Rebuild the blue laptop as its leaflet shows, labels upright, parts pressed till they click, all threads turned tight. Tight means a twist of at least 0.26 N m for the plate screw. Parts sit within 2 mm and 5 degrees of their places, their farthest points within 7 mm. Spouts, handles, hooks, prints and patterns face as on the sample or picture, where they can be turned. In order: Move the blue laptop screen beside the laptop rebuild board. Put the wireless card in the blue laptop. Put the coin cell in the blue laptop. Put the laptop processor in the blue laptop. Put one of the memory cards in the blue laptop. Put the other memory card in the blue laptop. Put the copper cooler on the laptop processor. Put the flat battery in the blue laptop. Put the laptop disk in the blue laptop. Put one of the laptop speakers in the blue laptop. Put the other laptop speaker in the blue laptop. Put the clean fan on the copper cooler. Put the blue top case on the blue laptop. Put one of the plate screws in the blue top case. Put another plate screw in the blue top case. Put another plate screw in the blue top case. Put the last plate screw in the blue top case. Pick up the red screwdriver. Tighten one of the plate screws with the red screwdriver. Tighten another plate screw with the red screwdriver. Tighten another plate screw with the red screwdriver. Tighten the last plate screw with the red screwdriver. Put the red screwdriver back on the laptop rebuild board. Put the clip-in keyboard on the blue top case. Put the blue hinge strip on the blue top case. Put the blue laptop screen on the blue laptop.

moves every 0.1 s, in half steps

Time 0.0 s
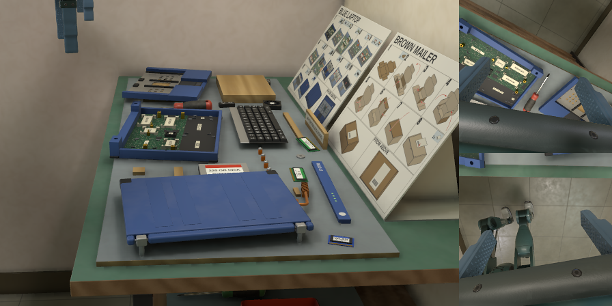C522 R432558504499600500535500406110e391493443 L420559595500600499465501594110e364516644

hold
hold
R502498496502502500500
R507494491502506498500
R512488483504510496500
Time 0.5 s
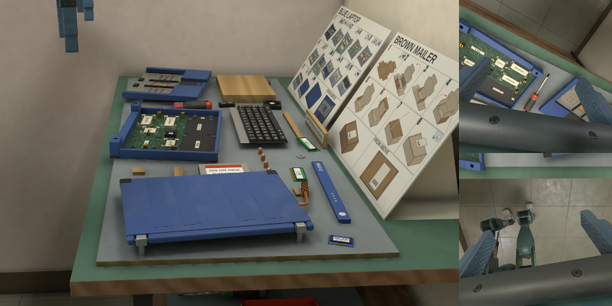C522 R433557503500600501532501405110e390493442 L420559595500600499465501594110e364516644

R515486475506514497500
R517484470510518497500
R522480464513520495500e477516469
R525478458515524496500e474518467
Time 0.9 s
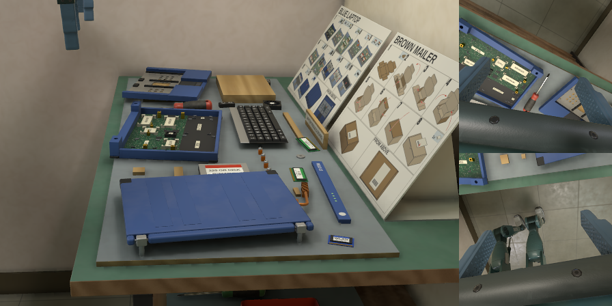C522 R437553496504600509519508402110e386496436 L420559595500600499465501594110e364516644

R523480452517526496500e472526463
R524482446518528498500e472536459
R524484444520530498500e472542459
R524488444522532498500e474548459
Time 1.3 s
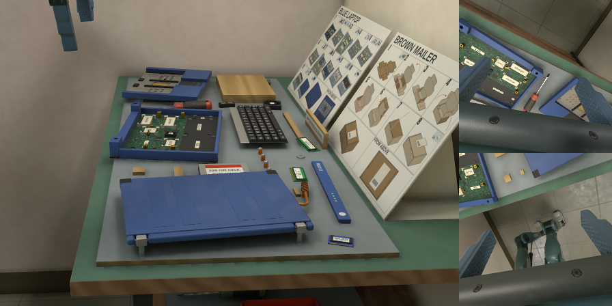C522 R443549485509597522498523403110e381504427 L420559595500600499465501594110e364516644

R522492444526532501500e478558459
R522500446530530503500e482568462
R523508452532528506500e489574469
R522514462531526508500e497578475
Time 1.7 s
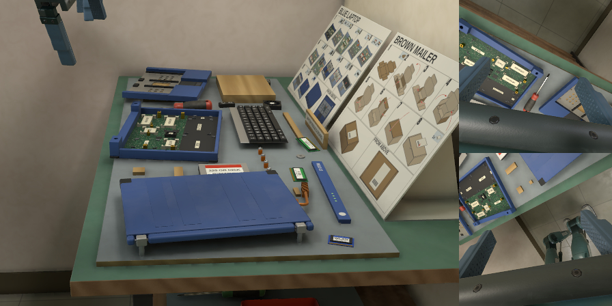C522 R448550474513590541476543413110e377518419 L420559595500600499465501594110e364516644

R523520472533524510500e504582482
R526526487533520512500e515582492
R530530503533516514500e522586500
R532532520532512516500e535584512 Le500500500
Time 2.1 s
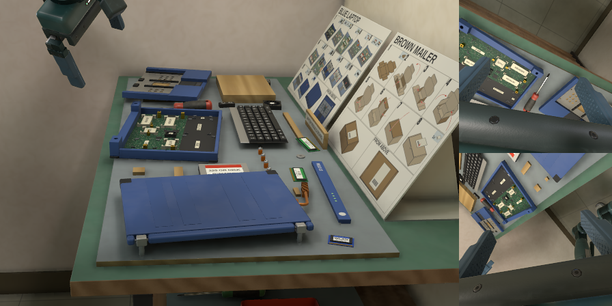C522 R454555473512579561460560430110e380536417 L420559595500600499465501594110e364515644

R532530538532508516500e546582523
R535524562530502517500e558578537
R535520578526496519500e567562548
R532508592520492516500e570546556
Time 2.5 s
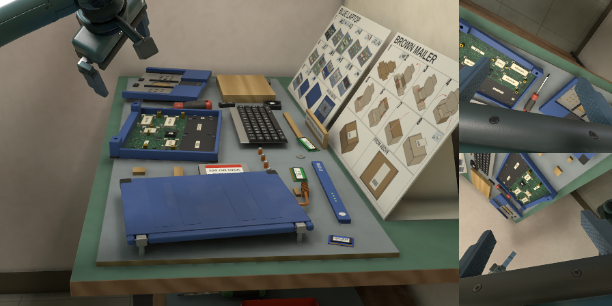C522 R461560487502566575451566443110e391552424 L420559595500600499465501594110e364516644

R528498606517488514500e573532565
R524496613511484513500e575514571
R516506610497478512500e574502579
R506516605485472506500e571488582
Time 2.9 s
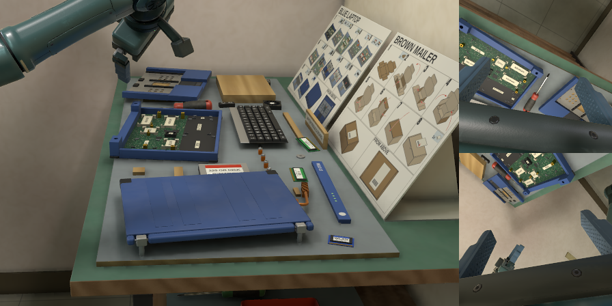C522 R464561510484563576453563438110e407556440 L420559595500600499465501594110e364516644

R503522603477472506500e567478588
R507534603473480511500e558474593
R507548603466490514500e553474601
R503550599462494512500e545470602
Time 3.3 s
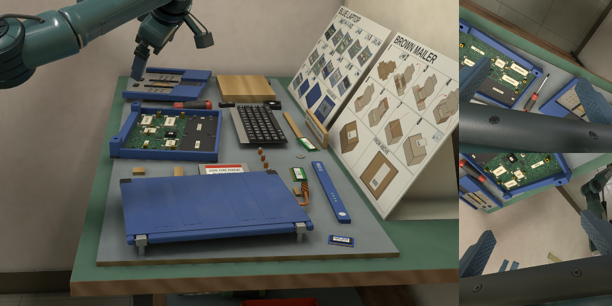C522 R465569533469576557458543420110e420551460 L420559595500600499465501594110e364516644

R500542589461496508500e535468601
R499534576462496502500e527462598
R501524566460498498500e516456592
R502514555460500494500e511456586
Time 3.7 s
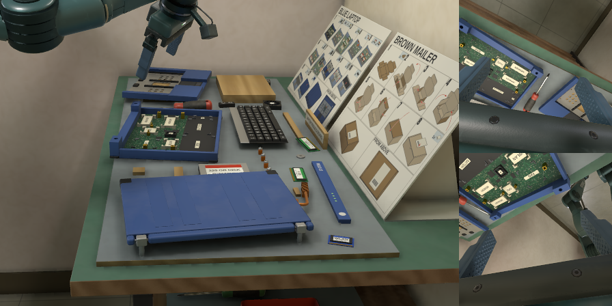C522 R465576548467589532460518410110e426543481 L420559595500600499465501594110e364515644

R503506545461502490500e501458581
R506500535463504486500e496462572
R507492529468504484500e493462566
R507488523472504483500e492466557
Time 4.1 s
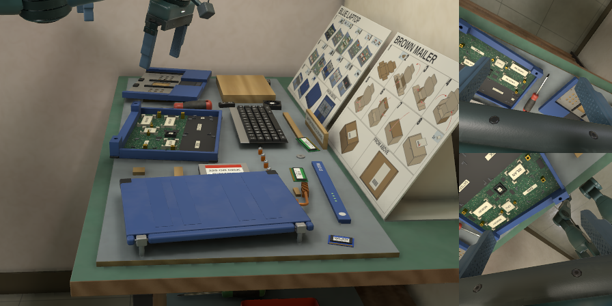C522 R466575556477597508459498409110e425534498 L420560596500600499465501594110e364516644

R510482519474504483500e486466553
R509480513478506483500
R507480511481504486500
R507482509483504488500
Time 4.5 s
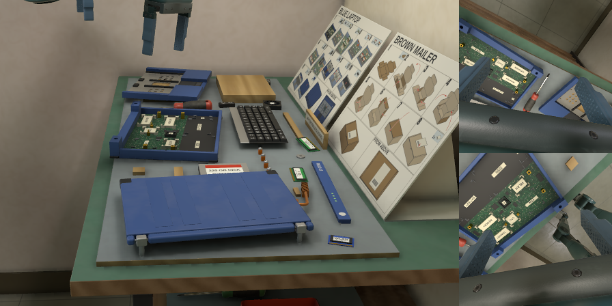C522 R468571558489599493455488411110e423528508 L420559595500600499465501594110e364516644

R505486507487504490500
R504490504493502493500
R502494500496500496500
R502496500498500498500
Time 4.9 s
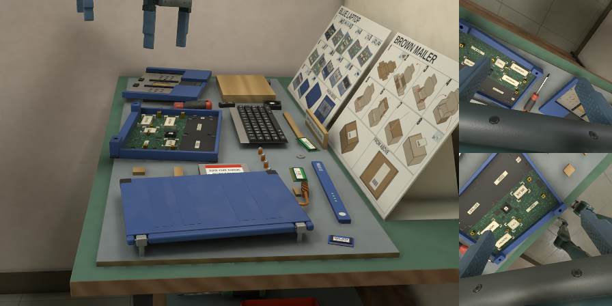C522 R469569559493599488453486413110e421526512 L420559595500600499465501594110e364516644

hold
hold
hold
R500522500500500500460 L494514483500486500460
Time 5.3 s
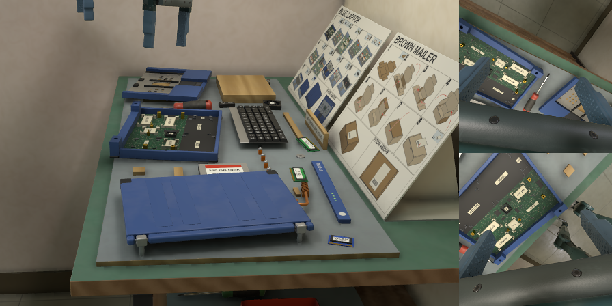C522 R469569559494599488453486413110e421526512 L420560595500600499464501593110e364516644

R500546500 L488530464498470500500
R500570500 L484546448498454498500
R502586500 L480554441496440498500
R500596500 L481556439496432498500
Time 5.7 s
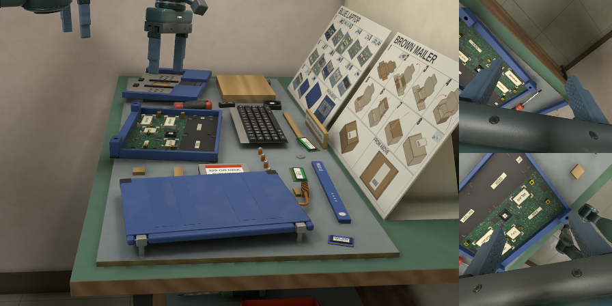C522 R469585559493599487453486413077e423533510 L416570584502600498432503574077e366518642

R500598500 L482552444496430498500
R500596500 L482548446496430496500
R500590500 L482546448496428496500e517496474
R500570500 L483544452498428496500
